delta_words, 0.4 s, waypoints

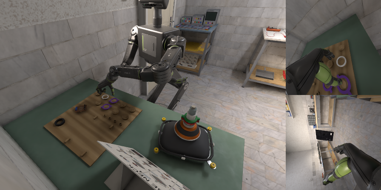R 260 476 863, 80 -34 50, 59 59 -55, 96, tips 15 -12 123, 21 106 124, 4 106 125, -13 107 122, -28 104 102. L -275 573 757, -1 100 0, 98 1 -20, 77, tips 15 0 124, 24 -93 125, 6 -93 125, -10 -40 66, -21 -39 59. Base. Camera 650, -2 62 78, 100 3 0

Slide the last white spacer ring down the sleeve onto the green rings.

R right 0t500500500 L left 26 down 12 away 23 cw 4 open 1t500500500i500499500m500499500r500500500l500500500 B500500500
